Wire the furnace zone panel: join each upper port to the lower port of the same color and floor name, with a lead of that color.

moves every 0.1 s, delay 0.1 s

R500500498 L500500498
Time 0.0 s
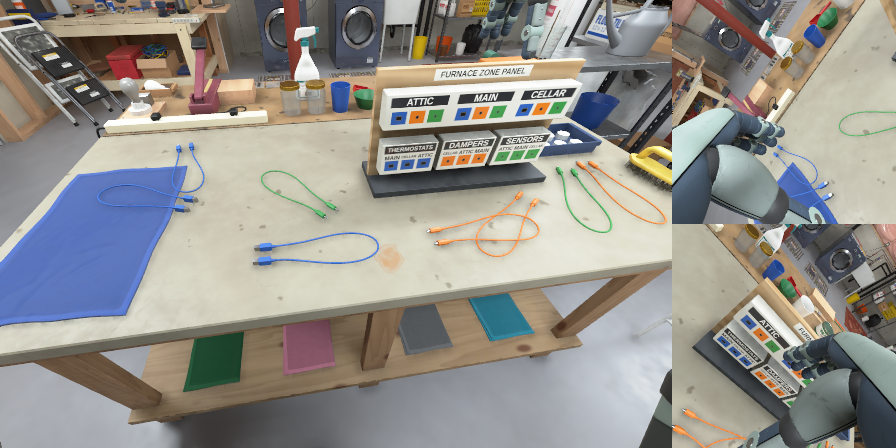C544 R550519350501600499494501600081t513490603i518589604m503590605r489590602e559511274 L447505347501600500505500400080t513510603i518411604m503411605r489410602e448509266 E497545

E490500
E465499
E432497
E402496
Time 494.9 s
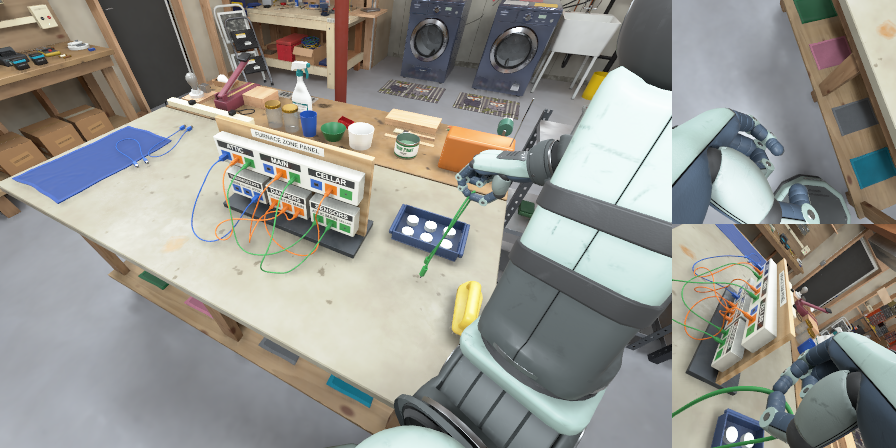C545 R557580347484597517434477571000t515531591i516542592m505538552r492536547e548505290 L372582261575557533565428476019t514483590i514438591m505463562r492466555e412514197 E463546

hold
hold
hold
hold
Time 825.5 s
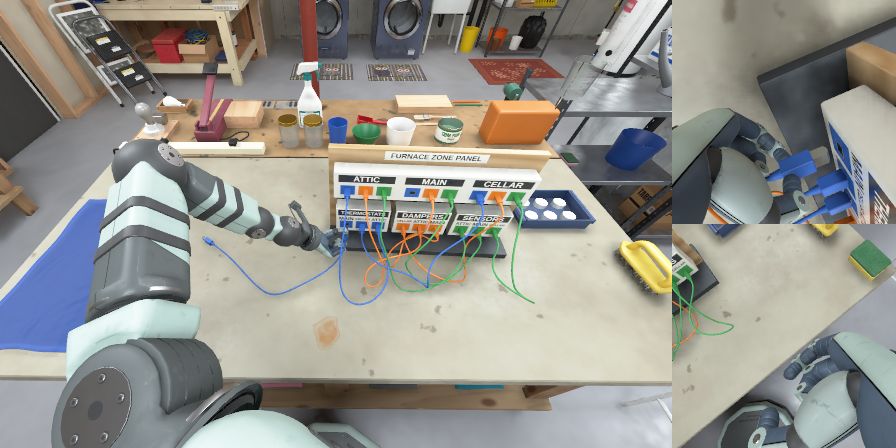C548 R623581278421558523562572531020t514517590i514562592m505537562r492534556e611535201 L507649373590508544503401512003t513473591i515452592m505462553r492464547e431563331 E531549

L499499505
L499499503
L499499502
L499499501
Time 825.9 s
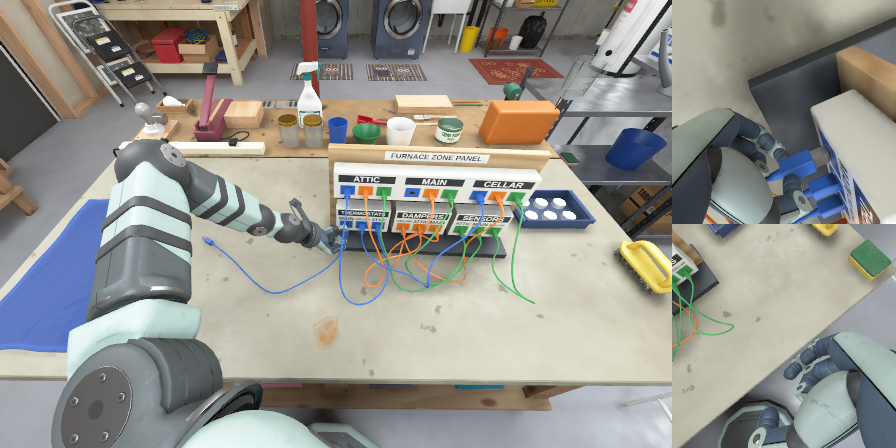C548 R623581278421558523562572531020t514517590i514562592m505537562r492534556e611535201 L507649375590508544503401512003t513473591i515452592m505462553r492464547e432563331 E531549

L499499501
L500500501
L501500501
L500499502
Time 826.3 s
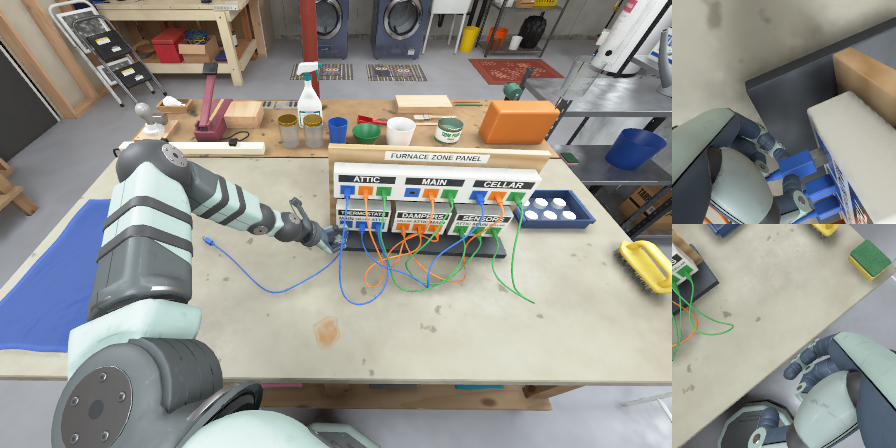C548 R623581278421558523562572531020t514517590i514562592m505537562r492534556e611535201 L507649376590508544503401512003t512473590i515452592m505462553r492464547e432563331 E531549

L499499504
L499499499
hold
hold
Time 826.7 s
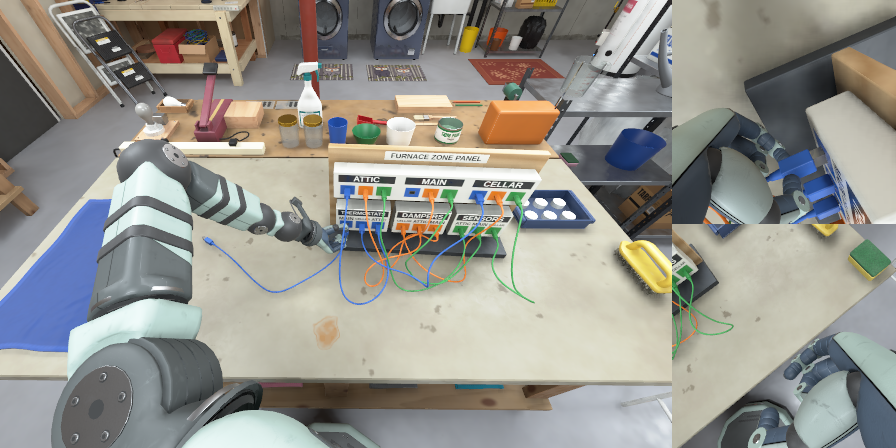C548 R623581278421558523562572531020t514517590i514562592m505537562r492534556e611535201 L507649376590508544503401512003t513473591i515452592m505462553r492464547e432563332 E531549

hold
hold
hold
L500500500499501501500
L500500501
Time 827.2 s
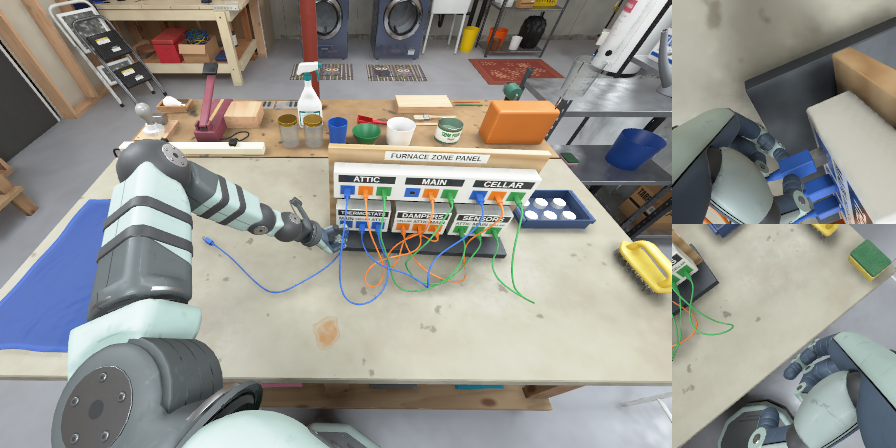C548 R623581278421558523562572531020t514517590i514562592m505537562r492534556e611535201 L507649376590508544503401512003t513473591i515452592m505462553r492464547e432563331 E531549

L500501501
hold
L498500500
L497500501
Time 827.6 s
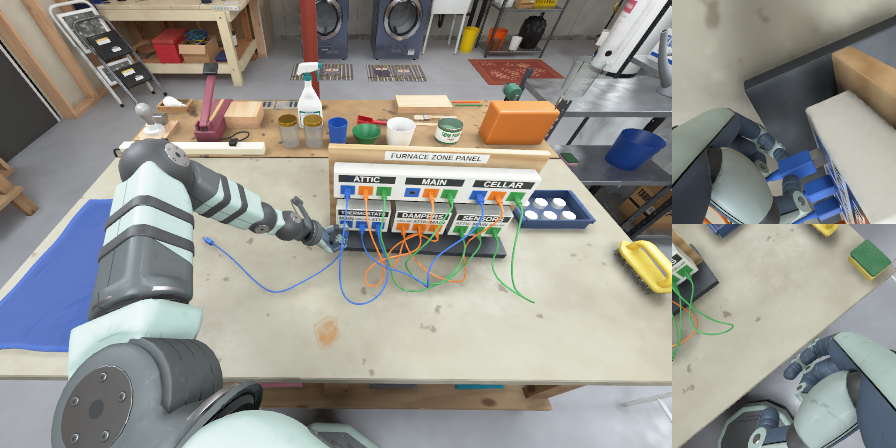C548 R623581278421558523562572531020t514517590i514562592m505537562r492534556e611535202 L507649376590509543504401513003t512473590i515452592m505462553r492464547e433563332 E531549

L496499501
L496498501
L498497501
L500497501
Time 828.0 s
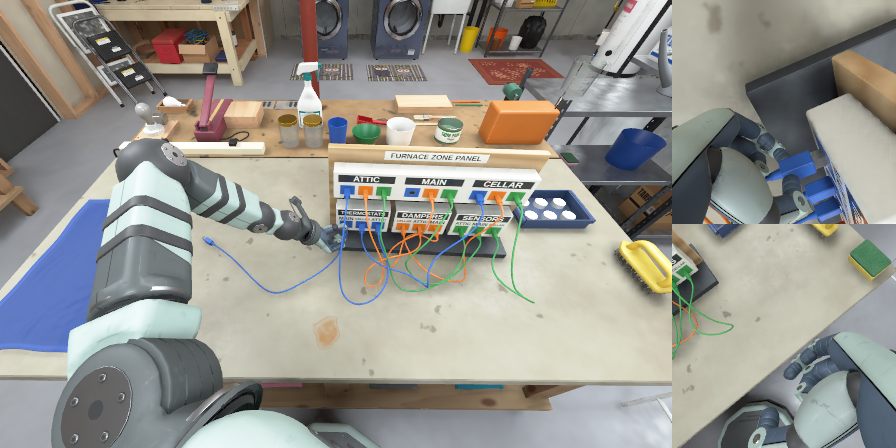C548 R623581278421558523562572531020t514517590i514562592m505537562r492534556e611535202 L506649376590509543504401513003t512473590i515452592m505462553r492464546e432563331 E531549

L501498501
L502499501
L502500501
hold
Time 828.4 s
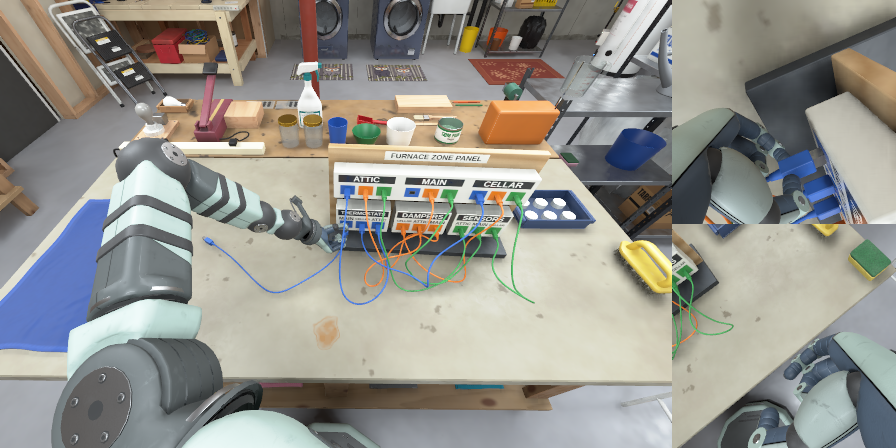C548 R623581278421558523562572531020t514517590i514562592m505537562r492534556e611535201 L507649376590509543504401513003t512473591i515452592m505462553r492464546e432563332 E531549

hold
L498499501
hold
hold
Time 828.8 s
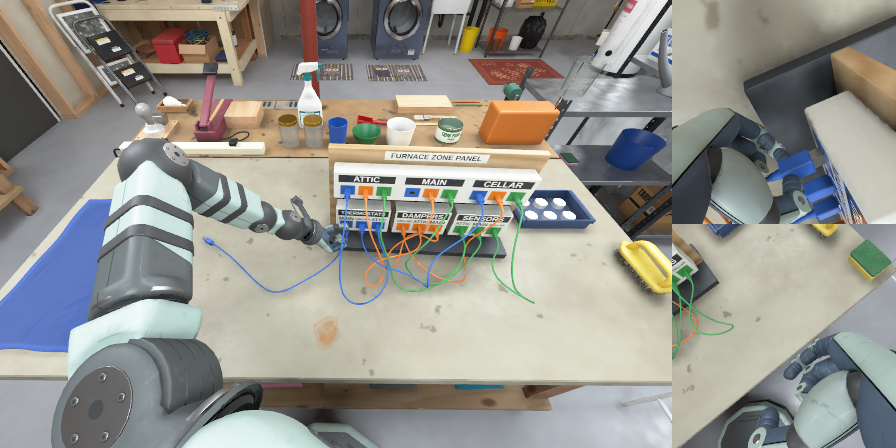C548 R623581278421558523562572531020t514517590i514562592m505537562r492534556e611535201 L507649376590509543504401513003t512473590i515452592m505462553r492464546e433563332 E531549

hold
L499499501501500500500
L499499502
L499499503
L499499505
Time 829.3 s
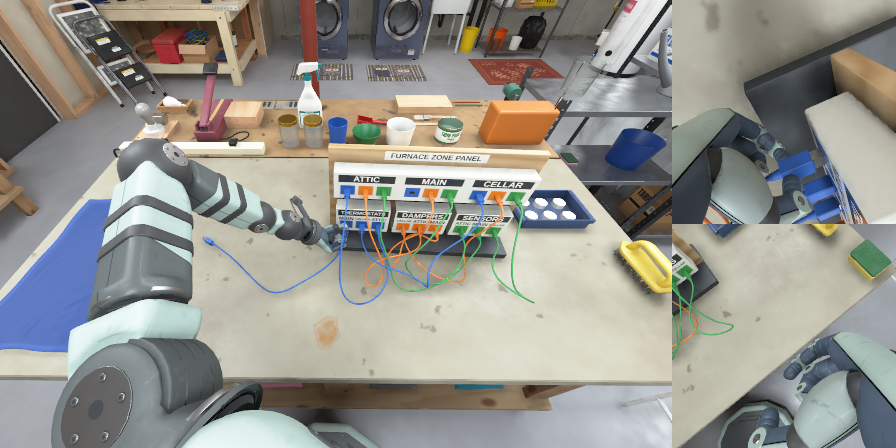C548 R623581278421558523562572531020t514517590i514562592m505537562r492534556e611535202 L506649376590509543504401512003t512473590i515452592m505462553r492464546e432563332 E531549

L499499505
L499499499
hold
hold
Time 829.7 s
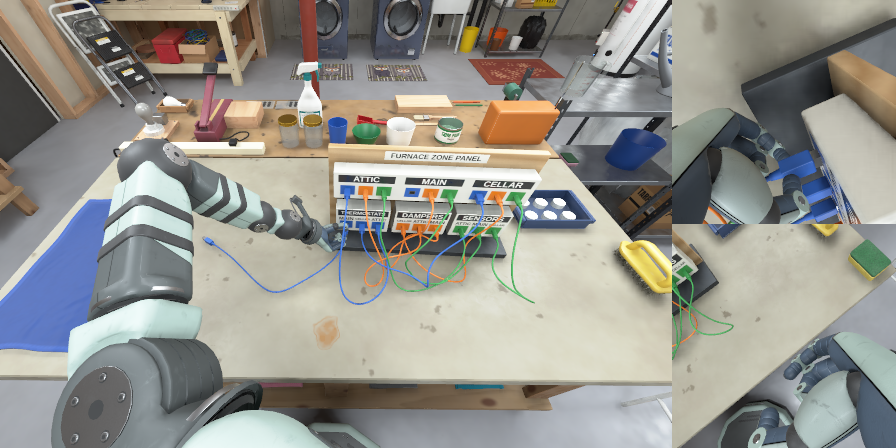C548 R623581278421558523562572531020t514517590i514562592m505537562r492534556e611535201 L506649377590509543504401512003t513473591i515452592m505462553r492464546e433563331 E531549

hold
hold
hold
L499500500500499499500t505476485i506522482
